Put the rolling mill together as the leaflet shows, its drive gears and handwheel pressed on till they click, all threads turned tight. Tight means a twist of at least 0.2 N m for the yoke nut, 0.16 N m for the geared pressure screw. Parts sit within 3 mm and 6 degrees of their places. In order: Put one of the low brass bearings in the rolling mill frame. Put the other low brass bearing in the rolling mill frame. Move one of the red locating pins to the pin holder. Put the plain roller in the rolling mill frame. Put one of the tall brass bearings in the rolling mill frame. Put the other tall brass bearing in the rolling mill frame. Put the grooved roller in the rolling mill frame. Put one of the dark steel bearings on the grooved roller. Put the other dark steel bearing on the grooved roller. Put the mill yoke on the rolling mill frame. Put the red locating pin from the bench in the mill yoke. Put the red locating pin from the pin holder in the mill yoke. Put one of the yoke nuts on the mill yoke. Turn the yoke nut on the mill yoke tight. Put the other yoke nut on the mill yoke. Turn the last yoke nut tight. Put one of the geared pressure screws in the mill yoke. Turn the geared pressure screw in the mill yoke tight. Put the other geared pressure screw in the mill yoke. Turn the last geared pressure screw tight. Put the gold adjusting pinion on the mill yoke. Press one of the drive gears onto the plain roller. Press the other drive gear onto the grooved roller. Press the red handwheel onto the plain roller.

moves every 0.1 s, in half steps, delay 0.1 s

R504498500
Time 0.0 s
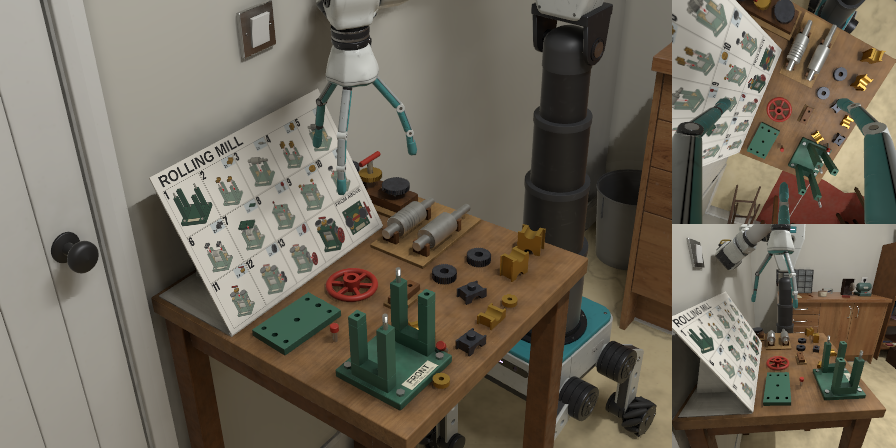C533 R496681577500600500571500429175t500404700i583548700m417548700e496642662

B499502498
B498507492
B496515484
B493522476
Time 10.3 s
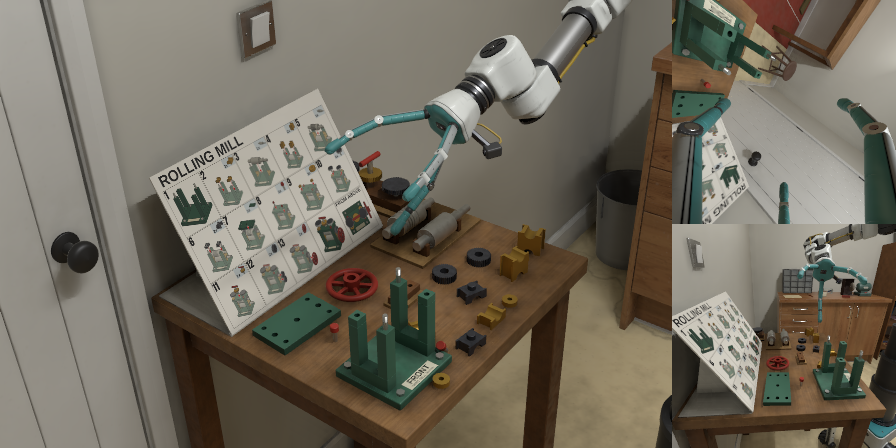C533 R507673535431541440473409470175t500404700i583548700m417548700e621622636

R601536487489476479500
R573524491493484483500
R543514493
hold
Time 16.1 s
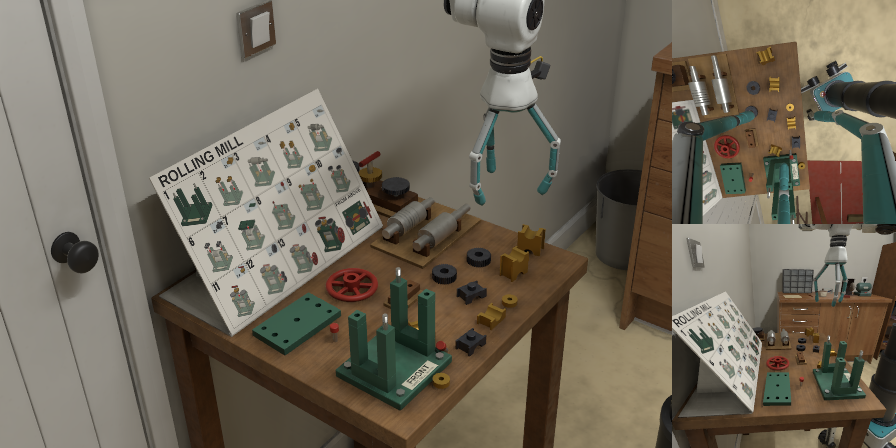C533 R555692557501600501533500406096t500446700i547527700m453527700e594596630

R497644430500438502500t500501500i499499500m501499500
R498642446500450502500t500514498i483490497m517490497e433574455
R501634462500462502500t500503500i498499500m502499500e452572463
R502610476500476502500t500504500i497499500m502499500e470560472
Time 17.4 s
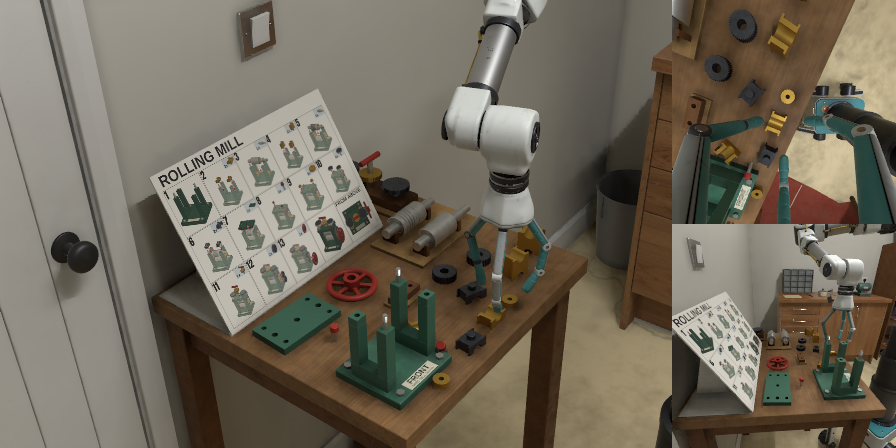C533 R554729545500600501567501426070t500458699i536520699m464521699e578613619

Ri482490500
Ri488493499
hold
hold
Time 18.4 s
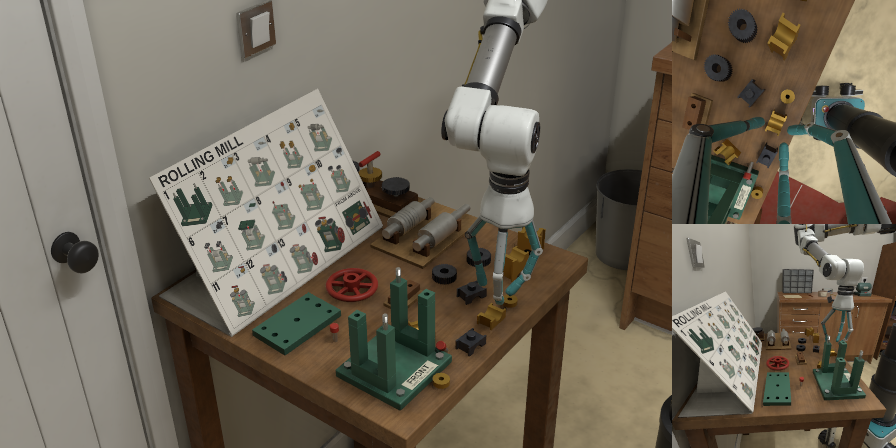C533 R554730545500600500567500426036t500460699i511506699m483510699e578615618

R500572498
R500554500
R498534502500500500500
hold
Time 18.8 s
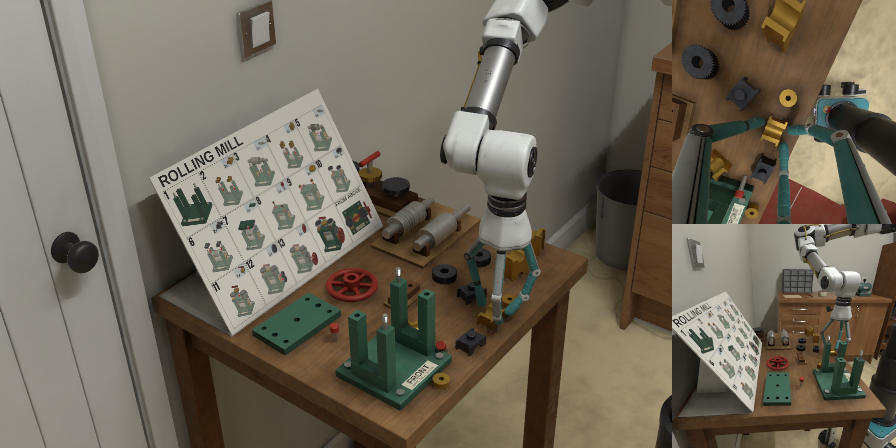C533 R554741545500600500567500426036t500460699i511506699m483510699e578621617

hold
R500500498
hold
hold
hold
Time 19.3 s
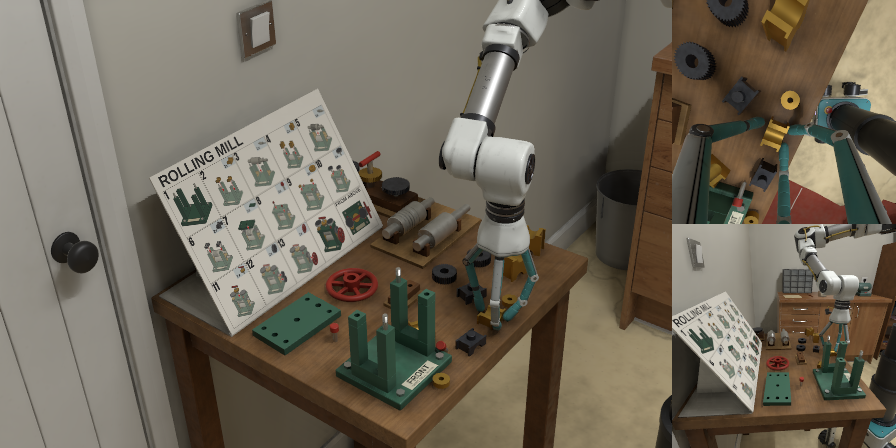C533 R553742546500600499567500426036t500460699i511506699m483510699e578622617

hold
R502498500
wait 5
Rt500507500
hold
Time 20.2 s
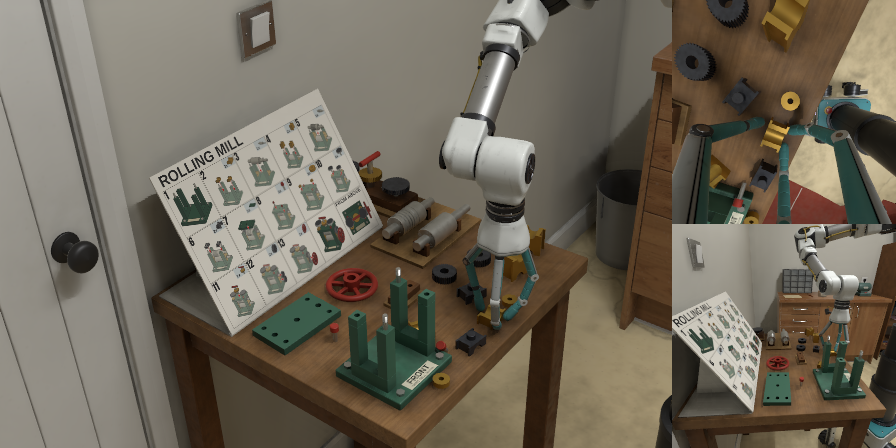C533 R554742546500600499567500426035t500462699i511506699m483510699e578622617

Rt500506500
Rt500506500
Rt500506500
Rt500505501
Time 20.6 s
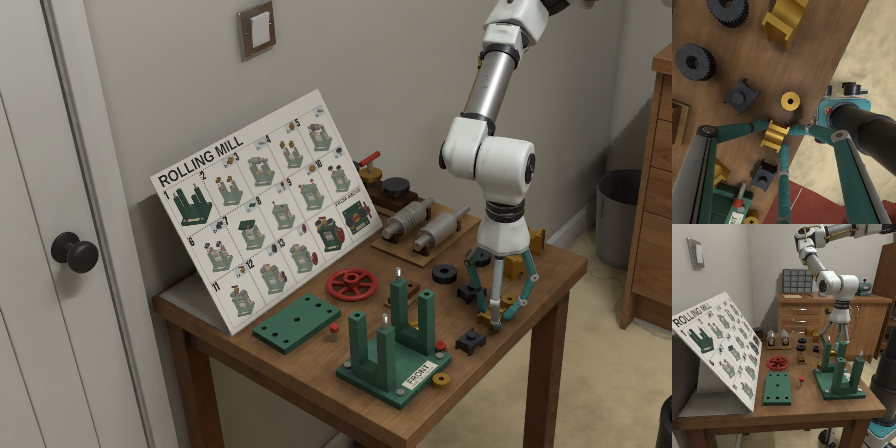C533 R554742546500600500567500426031t500469700i511507699m483510699e578622617

Rt500505501i501499500
Rt500506500m501498500
Rt500507500i502498500
Ri501497500m501497500
Rt500506499i501495500m501496500
Ri500494500m501495500
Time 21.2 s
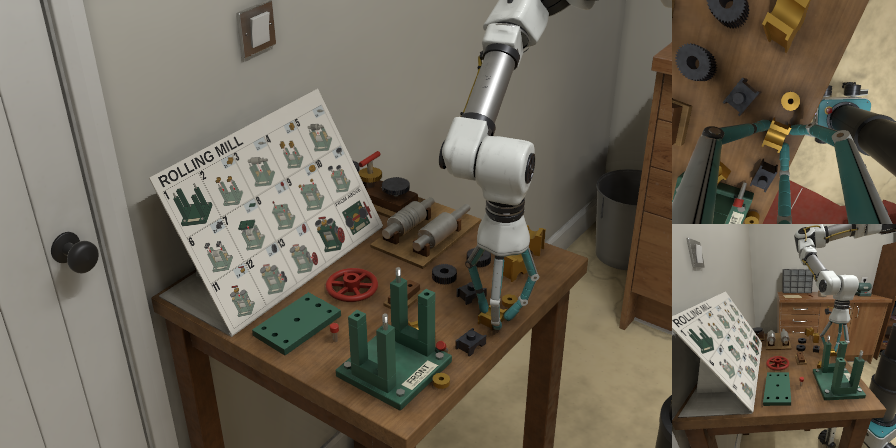C533 R554742546500600500567500426030t500470701i512507700m483510700e578622617

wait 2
R500476498e502482506
R498448498500496500500e503462512
R490408493500476500500
R477376488500450500500
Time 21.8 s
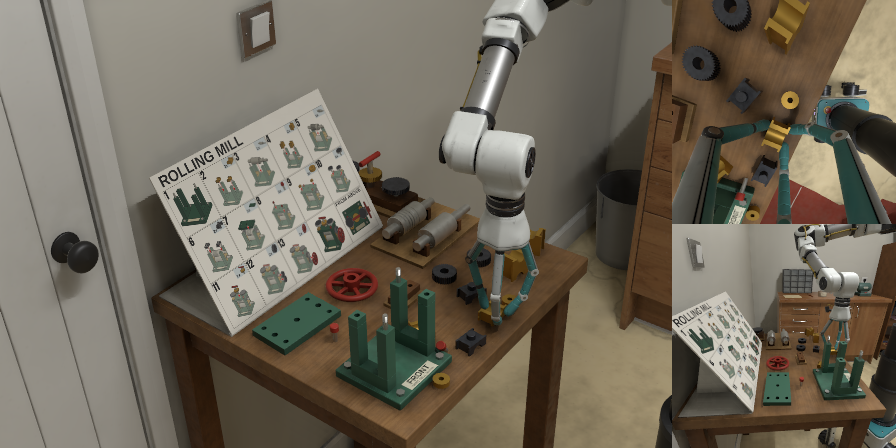C533 R553736546500600499569500428030t500470702i512507700m483510700e578617618

R457370479500418500500
R436380472500392500500e469416484
R420400464500374500500e456426467
R409416460500366500500
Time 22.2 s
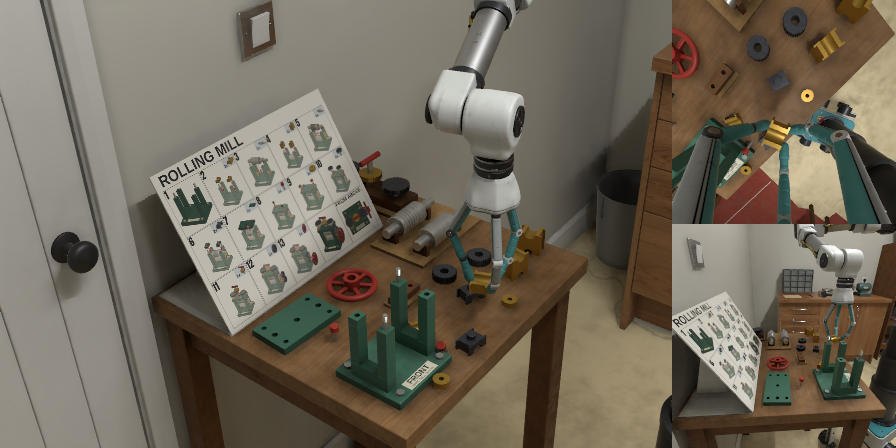C533 R546719543500600499593500462030t500470701i512507700m483510700e575608617

R401428457500364500500
R395434455500364502500
R387440452500376502500
R387448450500392502500
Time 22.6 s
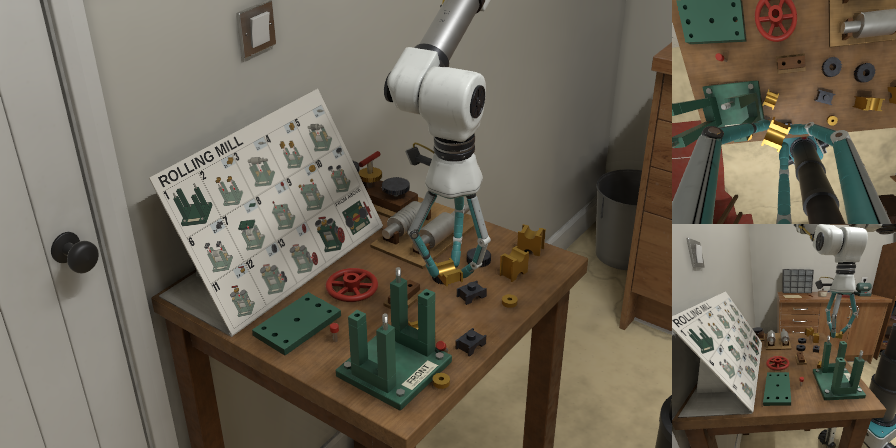C533 R528707536501600500591500541030t500470701i512507700m483510700e565598608

R415476460500424502500
R448504474500456502500
R479518489
R492516495500492502500
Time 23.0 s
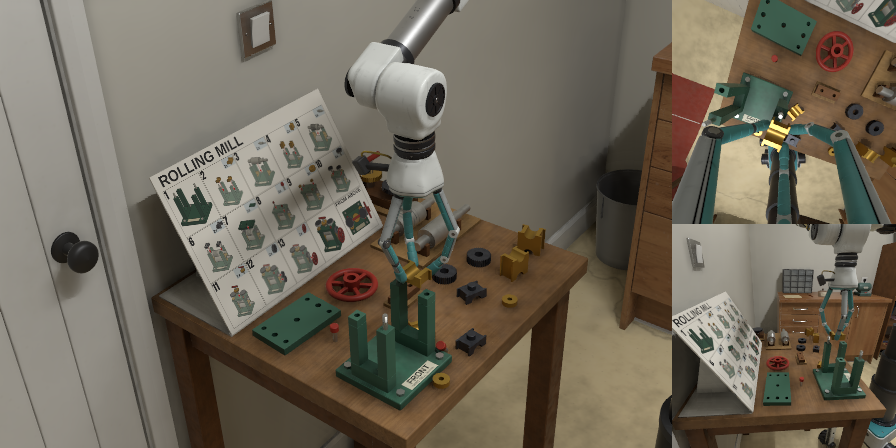C533 R517706532501600500574500568030t500470702i512507700m483510700e560599602

hold
hold
hold
hold
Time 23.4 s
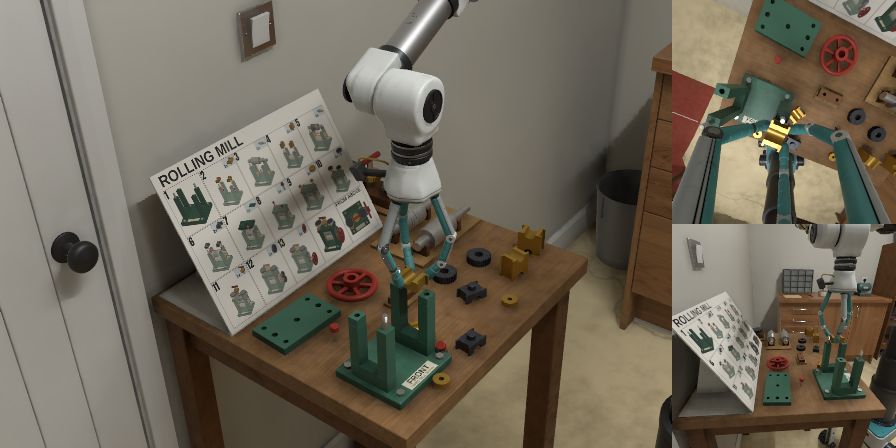C533 R517707531500600500573500569030t500470702i512507700m483510700e559600601

hold
R502500498498500500500
R502502498496498500500
R502504498
R502506496
R502506496498500500500
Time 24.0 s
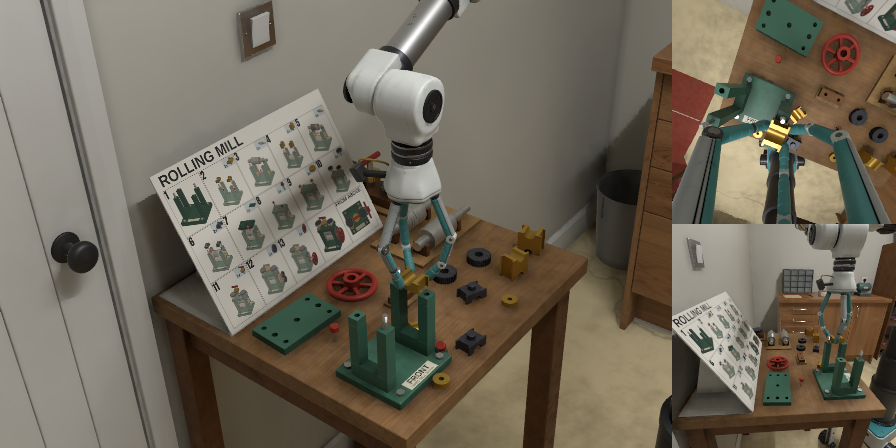C533 R517708532500600498572501569030t500470702i512507700m483510700e560601602

R502508496
R502508498e500500500
R502508498e500502500
R500508498
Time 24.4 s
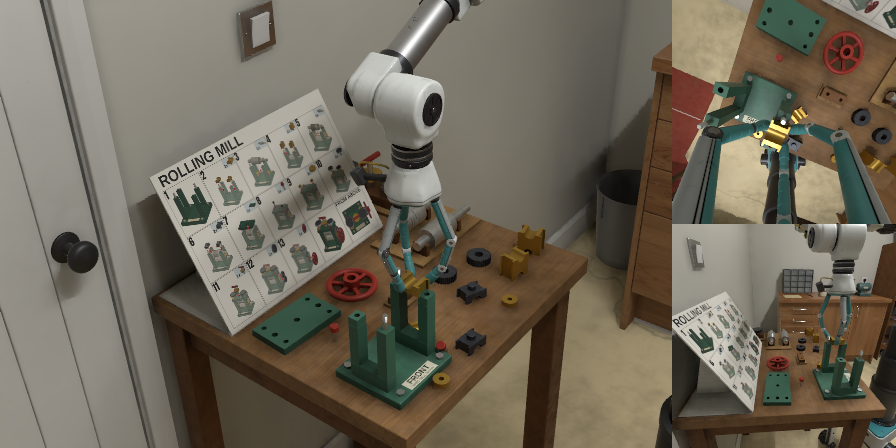C533 R517710531500600497572502569030t500470702i512507700m483510700e560601602

R500510496
hold
R502504498
hold
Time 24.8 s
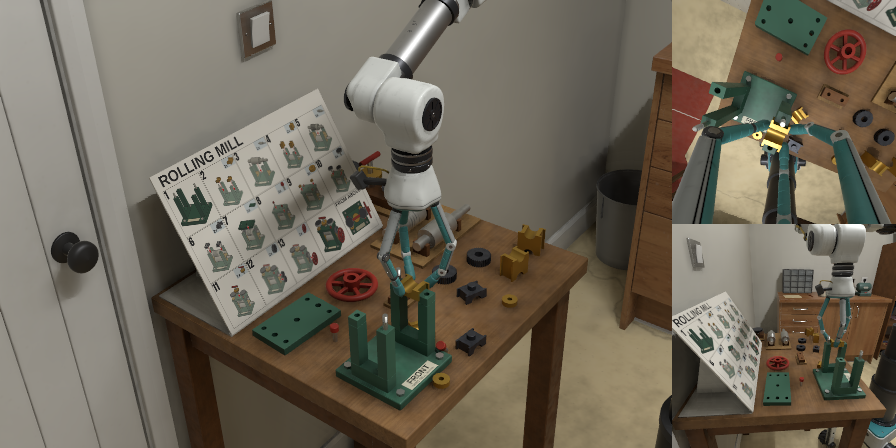C533 R517711531500600497572502569030t500470702i512507700m483510700e560602602

hold
hold
R500524496
R500550496
